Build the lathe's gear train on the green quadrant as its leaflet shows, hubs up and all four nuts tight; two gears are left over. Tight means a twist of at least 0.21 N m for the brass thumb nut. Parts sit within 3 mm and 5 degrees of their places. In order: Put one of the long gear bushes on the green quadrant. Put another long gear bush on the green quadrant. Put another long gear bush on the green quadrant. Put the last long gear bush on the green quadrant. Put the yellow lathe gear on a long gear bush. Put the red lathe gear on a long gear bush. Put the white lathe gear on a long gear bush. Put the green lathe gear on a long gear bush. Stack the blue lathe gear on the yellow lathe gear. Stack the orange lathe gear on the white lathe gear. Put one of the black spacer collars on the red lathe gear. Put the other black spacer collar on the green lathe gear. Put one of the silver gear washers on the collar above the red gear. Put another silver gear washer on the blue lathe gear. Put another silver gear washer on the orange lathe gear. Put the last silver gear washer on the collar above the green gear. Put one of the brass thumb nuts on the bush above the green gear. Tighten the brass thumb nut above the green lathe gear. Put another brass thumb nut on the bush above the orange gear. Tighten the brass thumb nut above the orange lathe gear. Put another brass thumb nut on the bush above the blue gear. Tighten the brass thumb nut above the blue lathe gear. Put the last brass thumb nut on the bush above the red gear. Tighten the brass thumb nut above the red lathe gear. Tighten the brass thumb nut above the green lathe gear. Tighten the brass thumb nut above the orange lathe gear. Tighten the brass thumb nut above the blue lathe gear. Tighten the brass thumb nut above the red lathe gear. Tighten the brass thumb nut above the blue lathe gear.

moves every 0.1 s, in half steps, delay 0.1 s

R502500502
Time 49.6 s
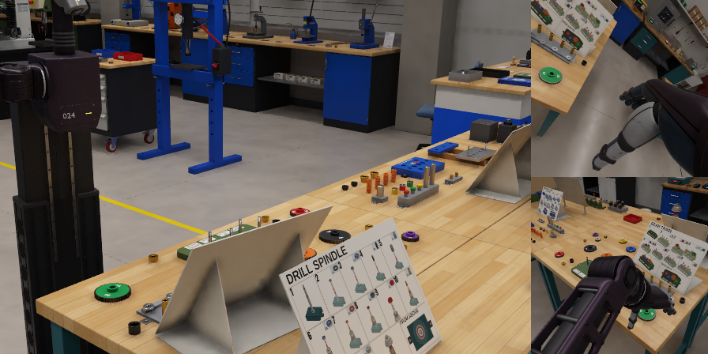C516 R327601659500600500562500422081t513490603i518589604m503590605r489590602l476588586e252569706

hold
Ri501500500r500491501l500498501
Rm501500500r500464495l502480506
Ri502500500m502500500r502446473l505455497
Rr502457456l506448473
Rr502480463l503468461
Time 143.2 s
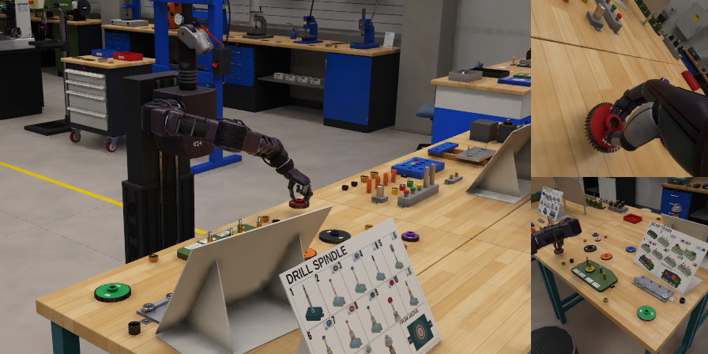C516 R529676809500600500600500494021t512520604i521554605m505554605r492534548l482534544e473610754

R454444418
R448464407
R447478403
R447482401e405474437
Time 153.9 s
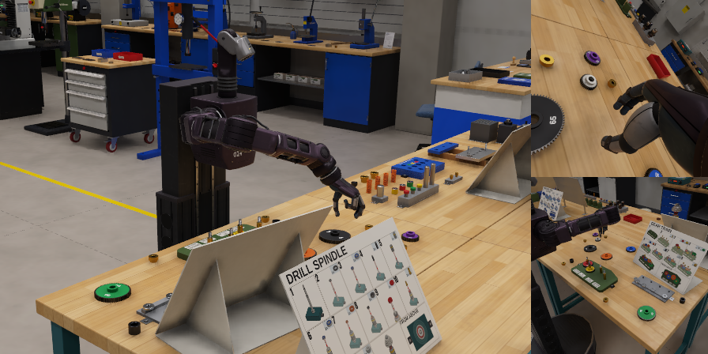C516 R564664735500600501600500493042t513512604i520566606m505567606r491534555l482533550e485598704

R599516555
R598526553
R580544544498500498500
R558556533
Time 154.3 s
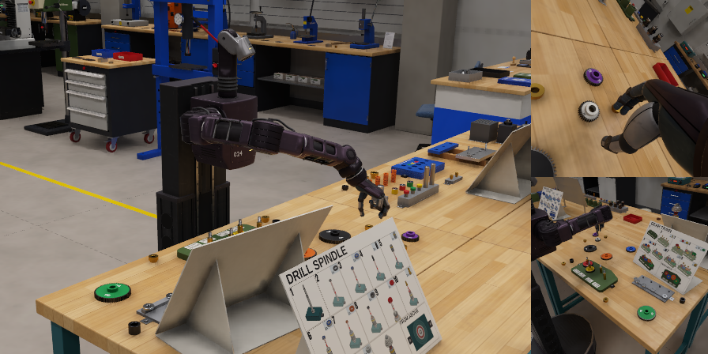C516 R586669747499600501600501493042t513512604i520566606m505567606r491534555l482533550e506606721

R533556518
R514544507
R502526502
hold
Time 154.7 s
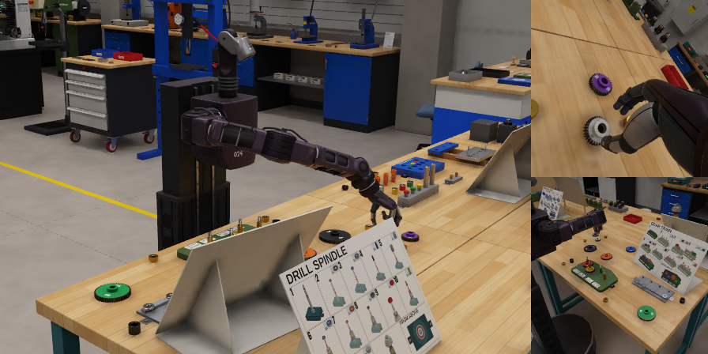C516 R592678750500600500600500493042t513512604i520566606m505567606r491534555l482533550e510612727

hold
hold
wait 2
R498498500
hold
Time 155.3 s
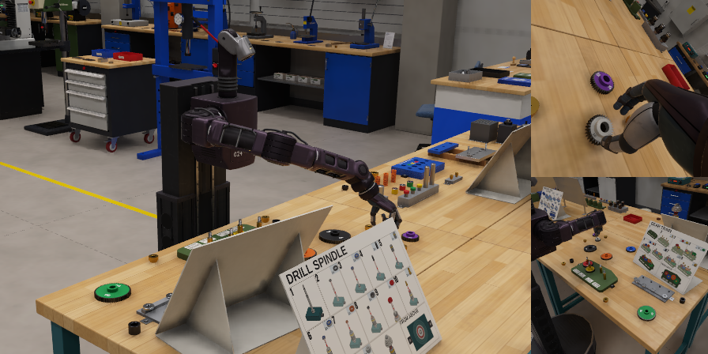C516 R592680750500600500600500493042t513512604i520566606m505567606r491534555l482533550e510613727

hold
R498500502
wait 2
R500514502t500501500i500499500m500499500
R500528502500500502500t500506499i500497499m500497499
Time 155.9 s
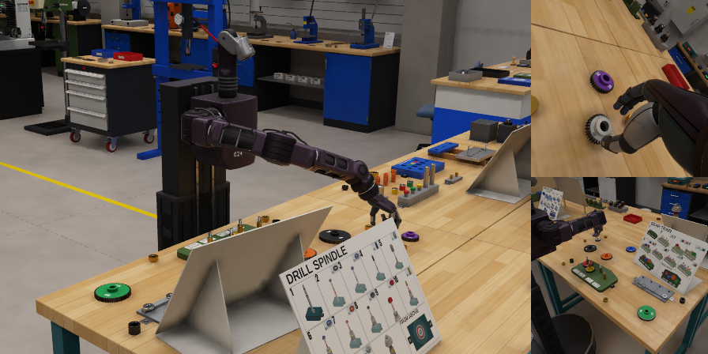C516 R592680750500600500600500493042t513512604i520566606m505567606r491534555l482533550e510613726

R500530504t500504500i500496500m500496500
R500522504t500506499m500497499
R498516502t500499500i500501500m500500501
R498512502t500499500i499500500m500499500
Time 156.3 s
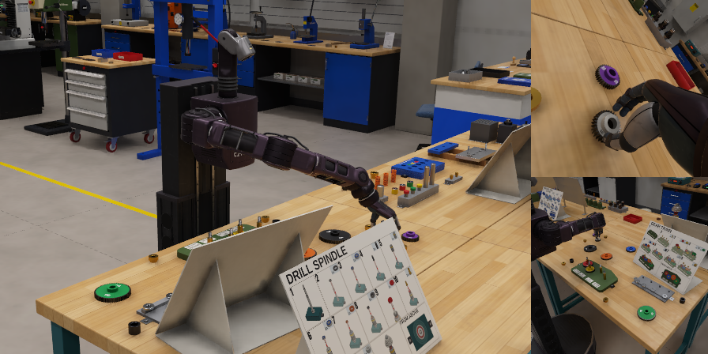C516 R592685750499600500600501493033t513517604i520563605m505563605r491534555l482533550e511617728

Ri499500500
R500502502i500499500m500499500
hold
Rt500504501i501495500m500495500
hold
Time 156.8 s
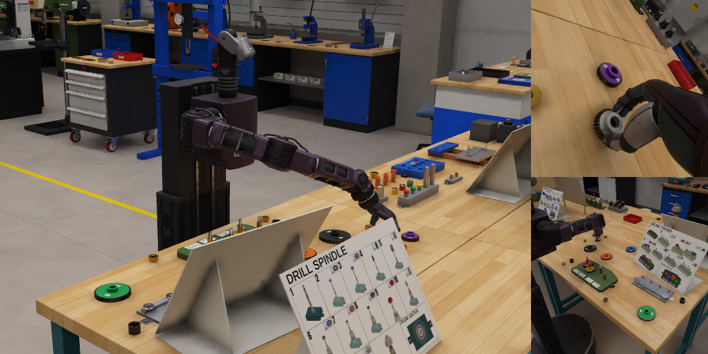C516 R592687750499600500600501493034t513516604i520563605m505563605r491534555l482533550e511618728

Rt500504500i500495500m500495500
Rt500505500i500495500m500495500
Rt500506500i500495500m500495500
Rt500501500i500499500m500499500
Rt501508498i499497499m500497498r500500499l501500499
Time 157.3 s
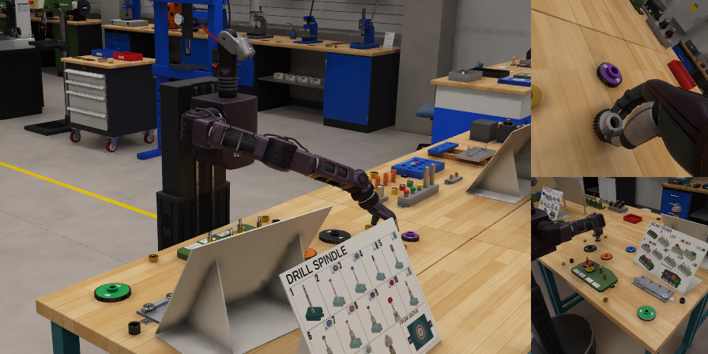C516 R592687750500600500600500493023t513520605i521556606m505556606r491534555l482533550e511618728

Rt501515496i499493498m500494497r500500497l501500498
Rt502519494i498491497m500491496
Rl501500498
Rt502518494i498490497m499490497r500500498l501500498
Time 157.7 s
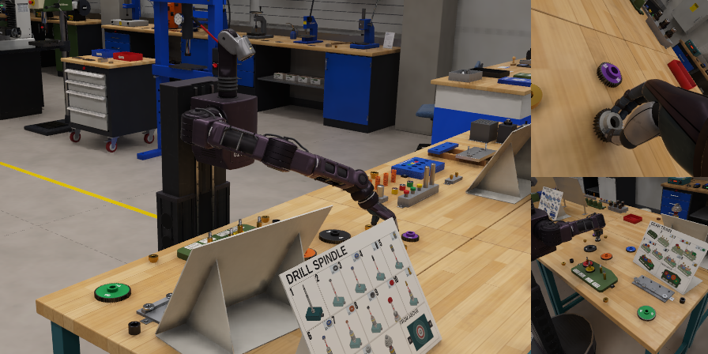C516 R592687750499600500600501493021t513522604i520556605m505556605r492533553l483533548e511618728

Ri499489497r500500498
Rr500500498l500500498
hold
R498494502t501518495r500500498l500500498
R498484502
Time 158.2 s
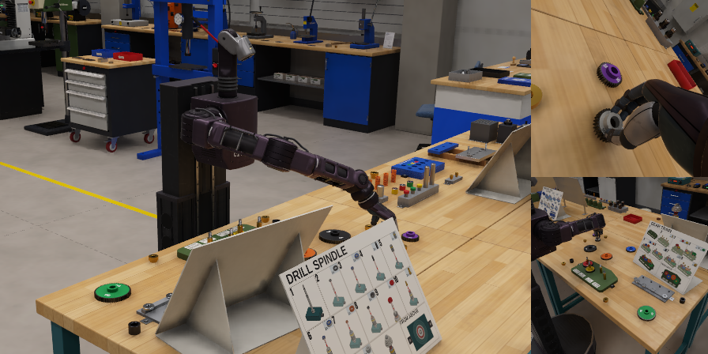C516 R592687750499600500600501493021t513522604i520556605m504555605r492533551l482533545e511618728

R498472502
R498460502t501519494r500501498l500501499
R492444498500498500500
R480426491
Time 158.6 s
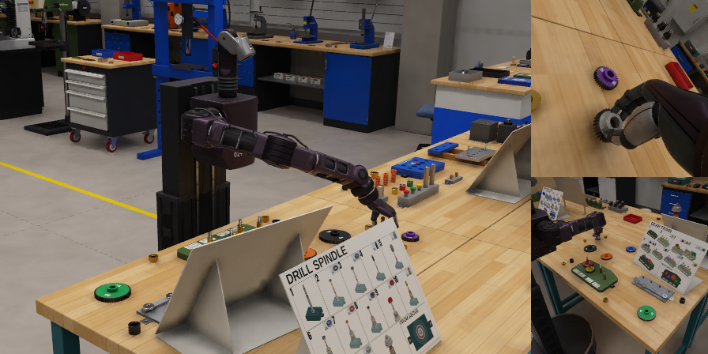C516 R592682750500600500600500493021t513522604i520555605m504555605r492533549l482533544e510615727

R459420480500498500500
R436428467500498500500e449436441
R416444458
R404462451500498500500
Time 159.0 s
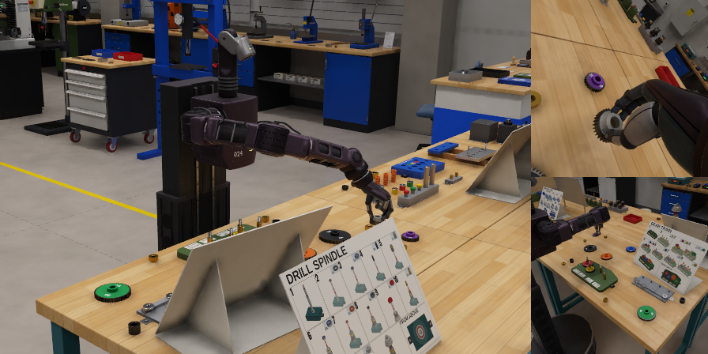C516 R585668746500600500600500495021t512522604i520555605m504555605r492534548l482534544e503603718

R400478449500498502500
R400482447500498502500
R404482451500498502500
R410484456
